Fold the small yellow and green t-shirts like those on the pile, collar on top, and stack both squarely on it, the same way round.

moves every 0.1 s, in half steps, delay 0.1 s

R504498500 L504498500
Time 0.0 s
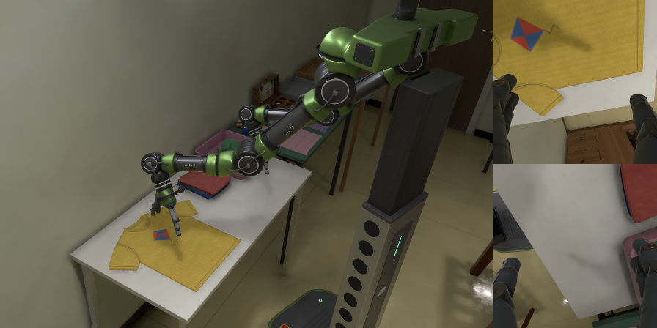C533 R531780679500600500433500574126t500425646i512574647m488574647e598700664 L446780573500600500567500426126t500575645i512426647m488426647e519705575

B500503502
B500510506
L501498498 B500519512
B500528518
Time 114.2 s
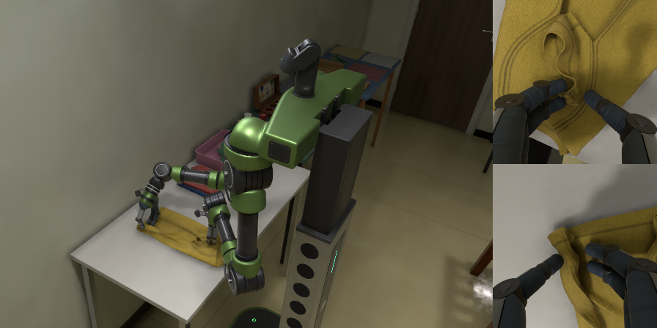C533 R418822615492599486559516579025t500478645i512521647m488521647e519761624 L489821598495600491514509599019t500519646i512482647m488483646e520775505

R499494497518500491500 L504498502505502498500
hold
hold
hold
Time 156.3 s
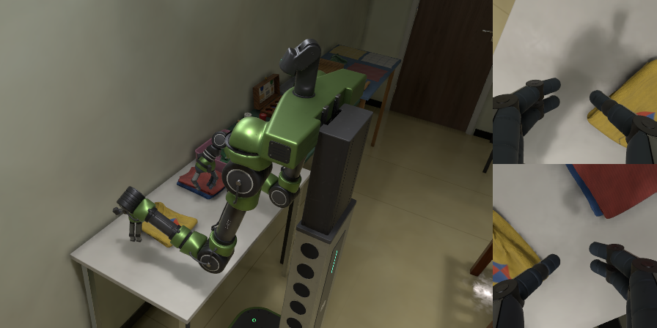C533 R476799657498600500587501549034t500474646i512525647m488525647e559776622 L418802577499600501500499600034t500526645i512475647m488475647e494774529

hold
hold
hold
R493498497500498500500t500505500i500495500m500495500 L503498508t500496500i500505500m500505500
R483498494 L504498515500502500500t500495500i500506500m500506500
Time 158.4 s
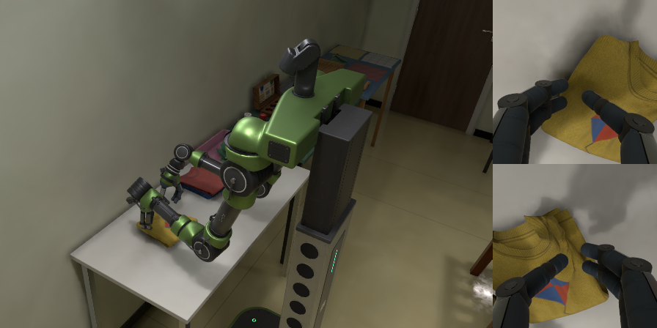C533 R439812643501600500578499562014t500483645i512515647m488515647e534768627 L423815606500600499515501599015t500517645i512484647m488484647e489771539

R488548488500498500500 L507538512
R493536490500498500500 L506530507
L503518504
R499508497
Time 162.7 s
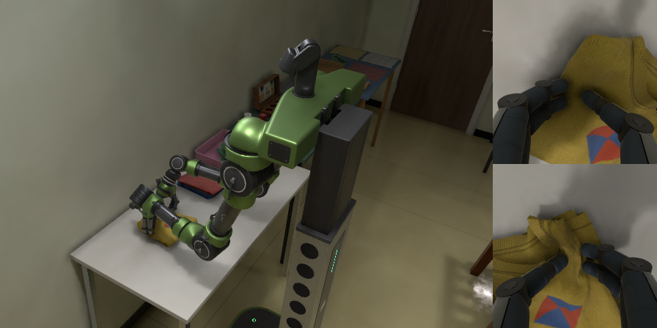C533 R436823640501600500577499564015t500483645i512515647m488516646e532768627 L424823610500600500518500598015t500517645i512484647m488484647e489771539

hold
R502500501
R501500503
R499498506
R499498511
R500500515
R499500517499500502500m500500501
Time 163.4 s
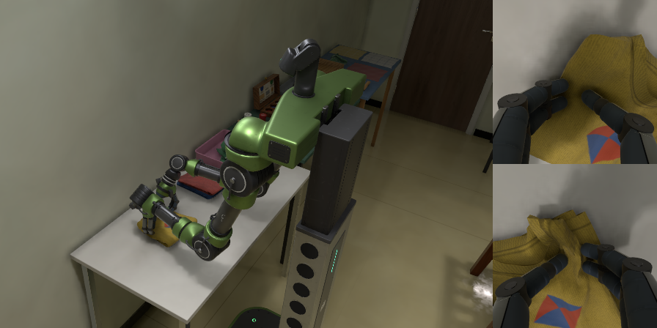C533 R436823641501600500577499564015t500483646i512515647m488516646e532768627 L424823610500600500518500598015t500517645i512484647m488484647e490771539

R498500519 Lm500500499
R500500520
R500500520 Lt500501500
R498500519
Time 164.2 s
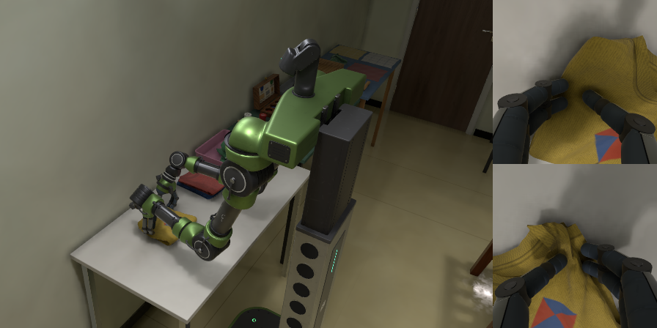C533 R435824647500600500577500564016t500482646i512515647m488515647e530766630 L424824610500600500518500598016t500518645i512484647m488485646e490771539

R501500507t500502499 Lt500499500
hold
hold
hold
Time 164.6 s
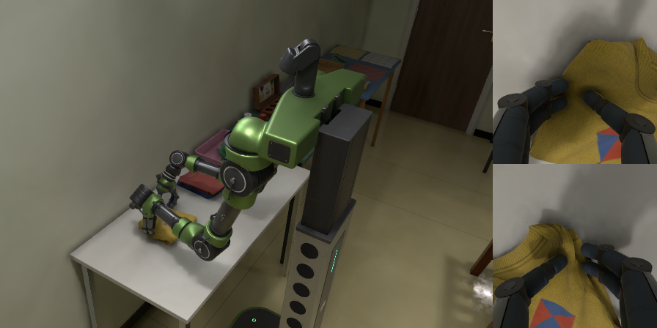C533 R435824649500600500577500564015t500483646i512515647m488516646e529766631 L424823610500600500518500598016t500517646i512484647m488484647e490771539

Lt500498500
Rt500502500
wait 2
R502492501t500495499i500507500m500507500 L501494498t500505500i500494500m500492501
R503482499500502500500t500486499i500514500m500513500 L503486499t500514499i500487499m500483500
R505468498502504501500t500485499m500512500 L504474497500496500500t500515499m500482500
R510458493502508501500t500487499 L506464496500494500500t500513499i500492500m500490500
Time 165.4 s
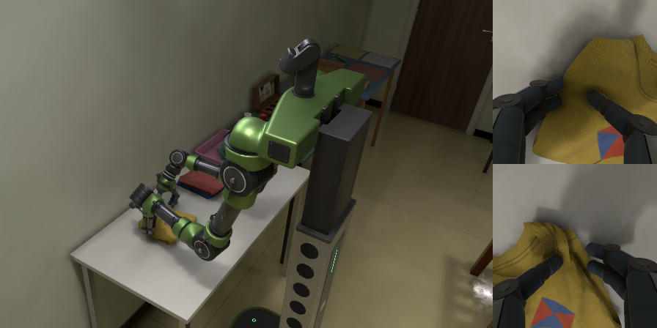C533 R435822649500600500577500564032t500474645i512524647m488524646e530766631 L424822609500600500518500598033t500526645i512476647m488474647e490771539

R518450489500512500500t500497500i500503500 L512454493500490500500t500505500m500499500
R525450483500516500500t500502501 L518454489500484500500t500499500
R538462476499522502500 L529462485502478501500t500497501m500503500
R548476467501526503500 L535474481502472501500
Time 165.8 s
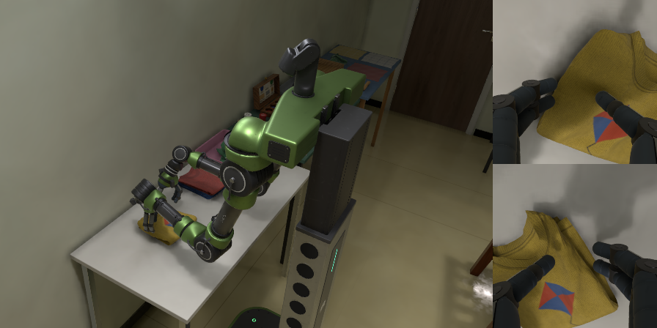C533 R438814647500600500582500558043t500468645i512529647m488529646e533768629 L426816608500600500511500599045t500532645i512471647m488470647e491772538

R556488464500528504500 L541484477504470502500t500498500
R560494462500528504500 L545488475504470500500
R560496462497528505500 L547492475506470501500
R560498462497526505500 L547494475506470501500
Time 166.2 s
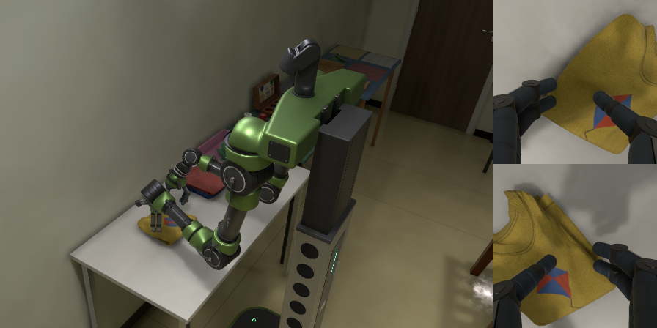C533 R447812641497600500590502544042t500470646i512529647m488529646e544772624 L433813605500600502494498600042t500530645i512471647m488471647e499774533

R560498462497526505500 L546496477505472503500
R560498462497524505500 L546496477505472503500
R560498462497524505500 L547498475505472503500
R560498462497524505500 L547498475506472501500
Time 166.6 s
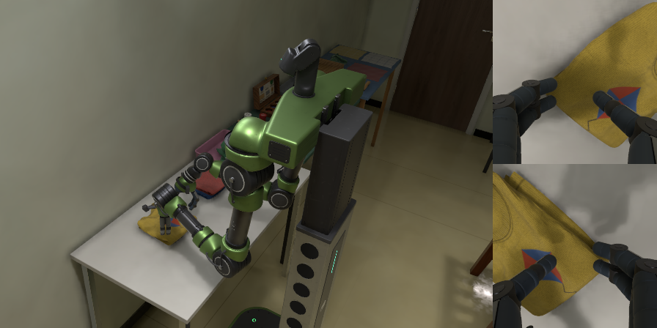C533 R456812635494600499595506530042t500470646i512529647m488529646e557775619 L441812601498600505477494597041t500530645i512471647m488471647e508776526

R554500464497522505500 L543498478506474501500
R548500467497520505500 L540498481506478501500
R538500476498516504500 L532500484504482500500
R528500482498512504500 L521500488503486499500
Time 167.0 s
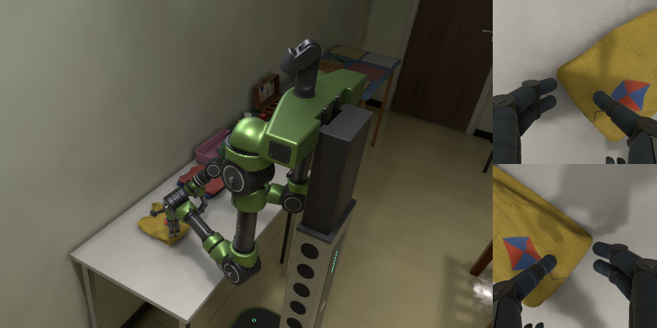C533 R465812629490600499598510518042t500470646i512529647m488529646e569776616 L447812597496600508463491593041t500530645i512471647m488471647e516776519

R518500489 L512498493
hold
R504498497
L503500499
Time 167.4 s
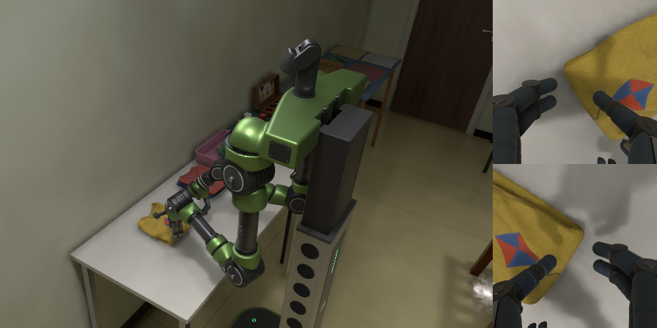C533 R468812627489599499598511513042t500470646i512529647m488529646e574776615 L449812596496600509459490591041t500530645i512471647m488471647e519776516

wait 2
R501506498500502500500 L502506501502500501500
R499516497499502502500 L501516503503498504500
R497528496500504504500 L502528505503496504500
R495538496500504504500 L501538507505496504500
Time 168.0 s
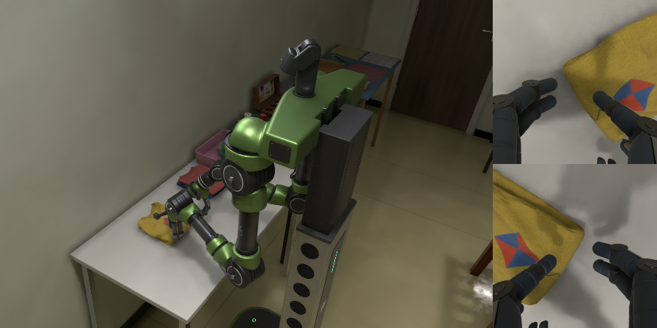C533 R468813627489599499599511513042t500470646i512529647m488529646e574776615 L449813596496599510459490590041t500530645i512471647m488471647e519776515

R494544495500506504500 L501544507505494503500
R494546495499506506500 L501546507507494503500
R495538496 L501540507
R497530496500504504500 L502530505505496504500
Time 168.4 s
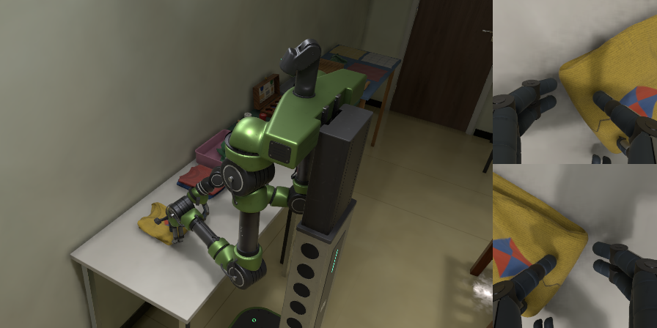C533 R466820627486599499599514510042t500470646i512529647m488529646e576776615 L449820598494599512456486589041t500530645i512471647m488471647e520776514

L501518503
hold
L503502499500500500500
L503500499
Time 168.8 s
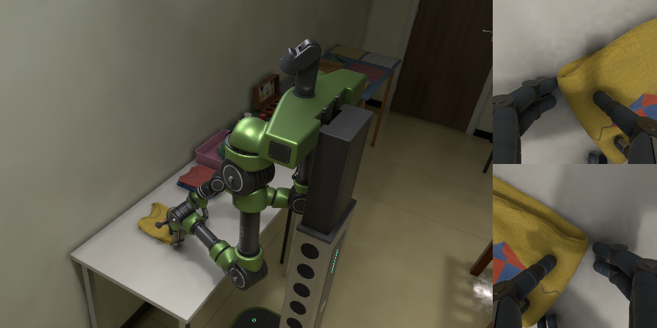C533 R466824626485599499598515508041t500470646i512529647m488529646e577776615 L449824599492599514455484588041t500530645i512471647m488471647e521776513

hold
R500500500
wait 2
R501502498 L500502500
R501504498 L500504500
L500506500
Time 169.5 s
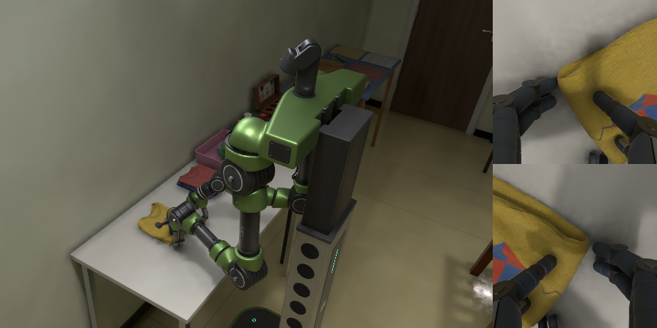C533 R466824626485599499598515508041t500470646i512529647m488529646e577776615 L449824599492599514455484588041t500530645i512471647m488471647e521776513

L502506501
R502502501 L502506501
L502508501
R500502500
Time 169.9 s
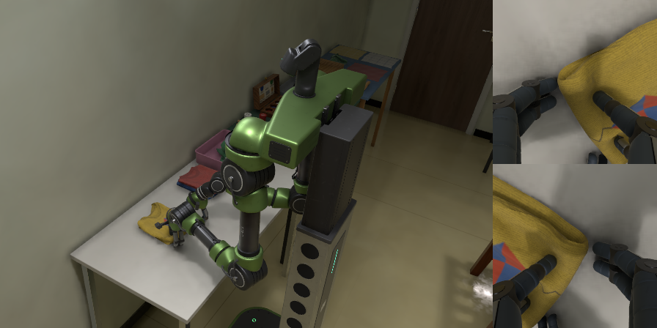C533 R466824626484599499598516508041t500470646i512529647m488529646e577776615 L449825599492599514455484588041t500530645i512471647m488471647e521776513

hold
Lt500501500
Li500499500m500499500
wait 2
Lt500500501m500499501
R500502500 L502504501i500499501
R500504500
hold
Lm500499501
L503504499i500499501
Lt500500499
Lm500499501
hold
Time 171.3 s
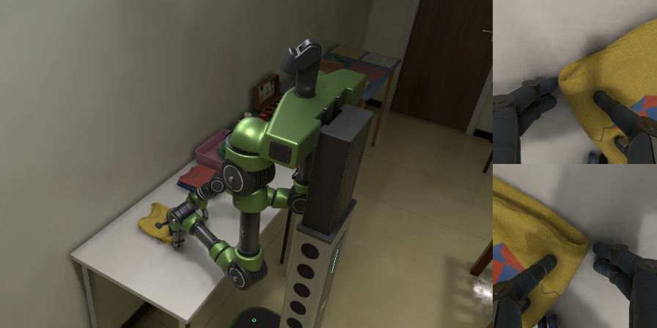C533 R465825626485599499598515508041t500470646i512529646m488529646e576776615 L449825599492599513455485588041t500530645i512472647m488471647e521776513

hold
Rt500505500i500496501m500496501 Lt500495500i500505500m500505500
Ri500495500m500496500 Lt500496500
Rt500505500i500495500m500495500 Lt500496500i500505500m500505500
Rt500505500i500495500m500495500 L500504500t500496500i500505500m500505500
R503504499t500505500i500495500m500495500 Lt500496500i500505500m500505500
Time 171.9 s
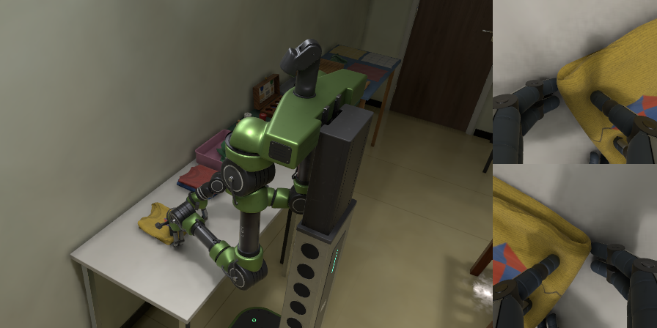C533 R465825626485599499598515508034t500474646i512525647m488525646e576776615 L449825599492599514455485588034t500527645i512476647m488476646e521776513

R503504499t500505500i500495500m500495500 Lt500496500i500505500m500505500
R503504499t500506500i500495500m500495500 Lt500495500i500505500m500504500
Rt500506500i500495500m500495500 L502504501i500505500m500504500
R503504499t500506500i500495500m500495500 Lt500495500i500505500m500504500
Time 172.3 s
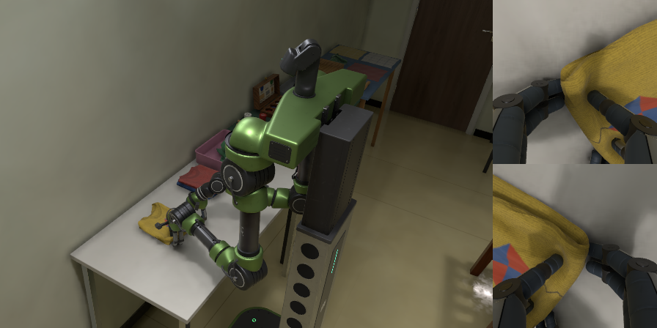C533 R465825626484599499598516508024t500478646i512519647m488519646e576776615 L449825599492599514455484588024t500523645i512481646m488481646e521776513

R503506499t500501499i500495500m500495500 Lt500495500i500505500m500504500
Ri500495500m500495500 Lt500495500i500505500m500504500
Ri500495500m500495500 L502504496t500499500i500505500m500504500
Ri500495500m500495500 Li500505500m500504500
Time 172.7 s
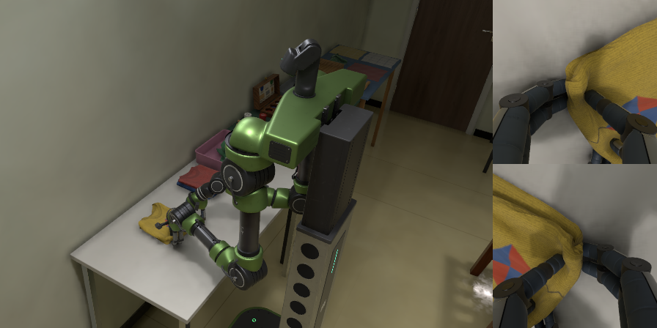C533 R465825626484599499598516508017t500480645i512514647m488514647e576776615 L449825599492599514455484588016t500520646i512486647m488486646e521776513

Rt500499500i500494500m500495500 L502506496i500506500m500505500
Ri500494500m500495500 Li500506499m500505500
Ri500494500m500494500 Li500506499m500505500
Ri500494500m500494500 Li500506500m500505500
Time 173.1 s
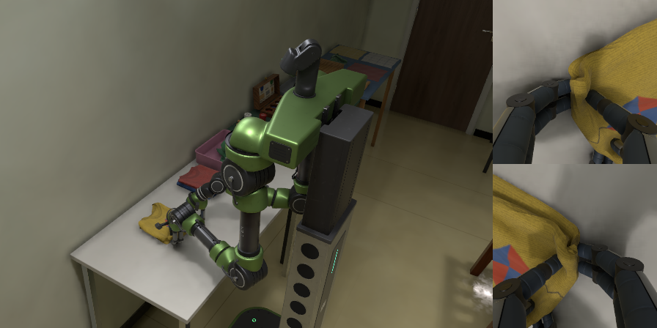C533 R465825626484599499598516508013t500479645i512509647m488509647e577776615 L449825599492599514455484588013t500521646i512491647m488490647e521776513

R502506501t500499500i500493499m500494499 Li500506500m500505500
Rt500501500i500497499m500498499 Li500507500m500506500
Rt500511497i500492496m500492496 Li500506499m500506500
Rt500519493i500486492m500486492 Lt500492497i500507496m500505497
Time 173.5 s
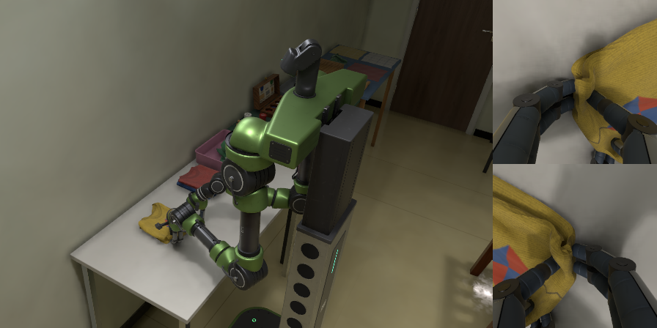C533 R465825626484599499598516508009t500478645i512504647m488504647e577776615 L449825599492599514455484588009t500521646i512495648m488495647e521776513

Rt500523490i500483490m500483490 Lt500482494i500513493m500511494
Rm500484491 Lt500474489i500519489m500516490
R503504499 Lt500475489m500516491
hold
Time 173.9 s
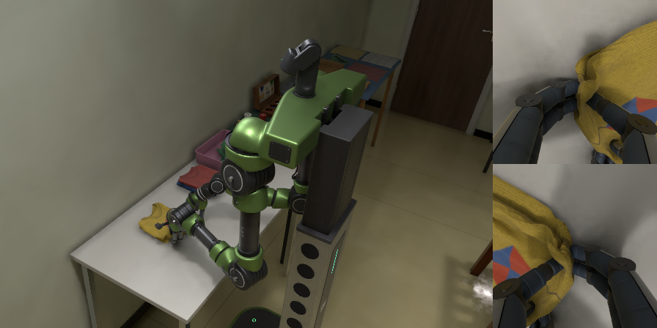C533 R465825626484599499598516508003t500481644i512502646m488502646e577776615 L449825599492599514455484588003t500518645i512498647m488499646e521776513

Rt500520492
R503506499 L501506498
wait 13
R501500503500500500500 L501498498500500500500
R498492504502500501500 L497492501501500503500
R492480507505500504500 L492480503502500505500
R487468509508500506500 L487468505502500510500
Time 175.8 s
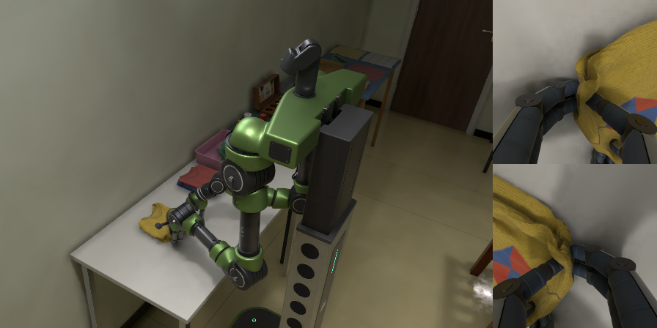C533 R465825626483599499598517508003t500481644i512502646m488502646e577776615 L449825599492599515455483588003t500518645i512498647m488499646e521776513

R484456510509500509500 L483456508503500512500
R482448511511500510500 L480448510505500513500
R481444513512500512500 L479444512505500513500
R478444514512500512500 L479444512505500513500
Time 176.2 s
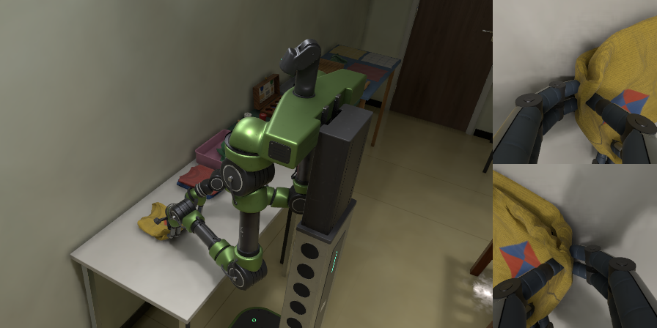C533 R462819628479598504598520509003t500481644i512502646m488502645e576776615 L446819601486598516456479587002t500518645i512498647m488499646e521776513

R478444514510500511500m500485492 L479444512505498513500
R478446514510500511500 L477444511505498513500
R478446514508500511500 L476444513505500513500
R478446514508502511500 L476444513505500513500
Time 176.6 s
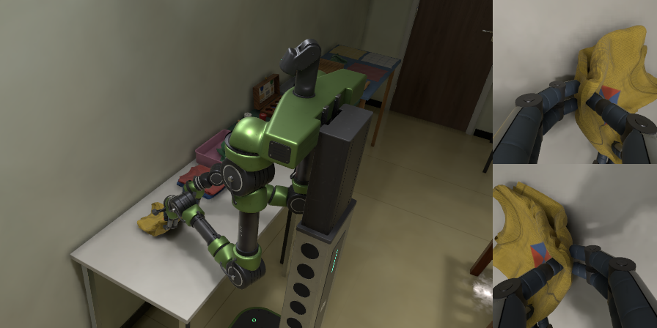C533 R458810631473596510596526510003t500481644i512502646m488501645e574776615 L442810603478596519457473586002t500518645i512498647m488499646e519776515

R477444516508502511500 L476446513507500514500
R477444516510502511500 L476446513507500514500
R475444515510500511500 L476444513505500513500
R476446513508500511500 L476444513505498513500
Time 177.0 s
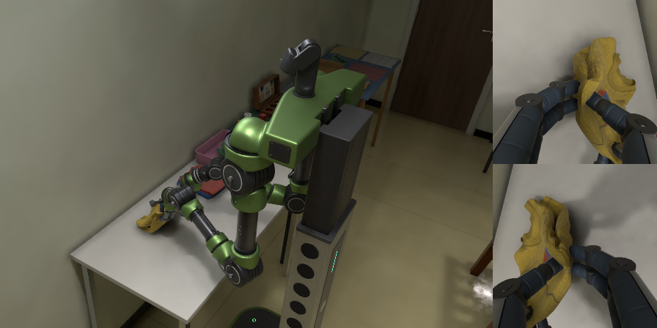C533 R454800634467593515594531511003t500481644i512502646m488501645e571776616 L437800605471593522460467586002t500518645i512498647m488499645e517776517

R476446513508500511500 L476446513505498513500
R475446515508502511500 L475446515506500511500
R475446515508502511500 L475446515504500511500
R475446515508502511500 L475446515504500511500
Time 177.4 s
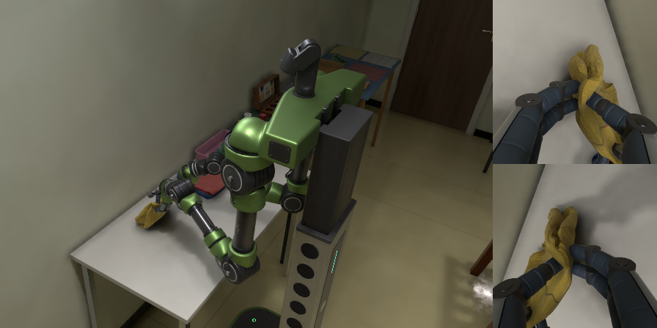C533 R449791636462590519592537513003t500481644i512502645m488501645e568776616 L433791608464590524462462584002t500518645i512498646m488499645e515776520

R475446515509500509500 L475444515505500513500
R475446515509500509500 L475446515506500511500
R475446515507500510500 L475446515506500511500
R475446515507502510500 L475446515504498511500
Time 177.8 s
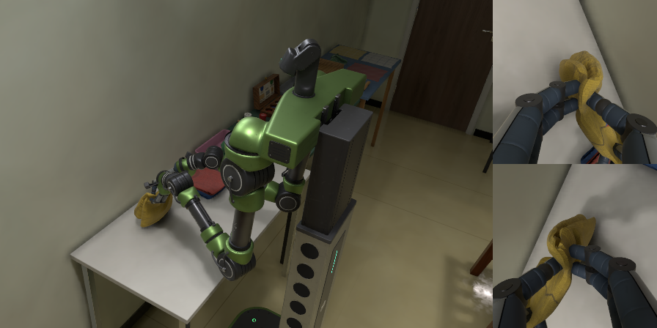C533 R444782639457587524590541514003t500481644i512501645m488501645e563776617 L428782611459587527465458583002t500518645i512498646m488499645e511776523

R475446517507502510500i500485492 L475446515504498511500
R475446517507502510500 L475446515504500511500
R475446517507500510500 L474446514504500511500
R475448515507500508500 L474448514504500511500
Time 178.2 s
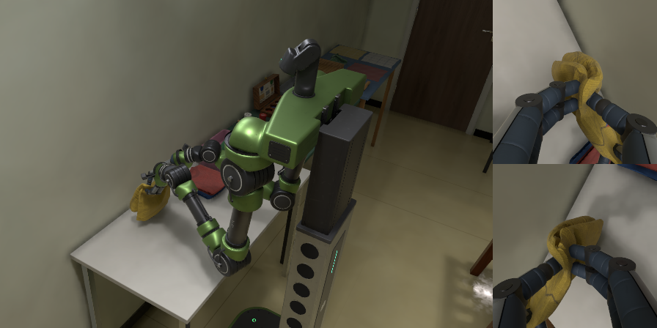C533 R440773642453584527588545515003t500481644i512501645m488501645e557775618 L424773614454584528467454582002t500518645i512498646m488499645e507776528

R475450515506500507500 L475452515504500511500
R479456512506500507500 L478456514505500509500
R482464509504500506500 L482464509
R489474506 L489474506502500505500
